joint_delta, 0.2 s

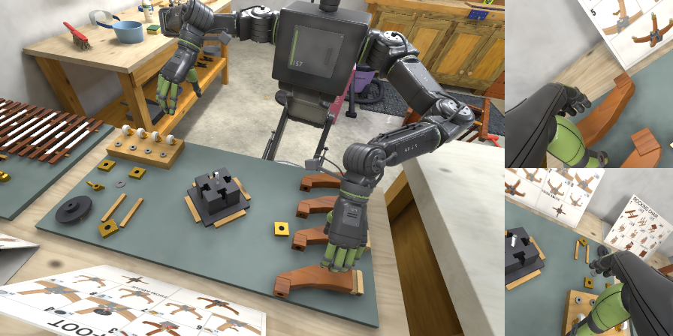R joints 84 65 -67 121 65 -90 61, 469 -275 1012, -1 1 -100, 99 -16 -1, 96, tips 15 -12 123, 21 106 124, 4 106 125, -13 107 122, -28 104 102. L joints 78 37 -82 77 50 -65 58, 646 221 867, 1 -2 -100, -98 -19 0, 71, tips 14 -3 124, 21 -90 125, 4 -90 125, -12 -91 122, -27 -92 108. Torso joints 370. Base. Camera 965 128 1385, -66 -23 -72, -40 91 7

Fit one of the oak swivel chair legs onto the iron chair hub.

L477498504431501554462501t500500500i500500500m500500500r500500500l500499500 B500500500
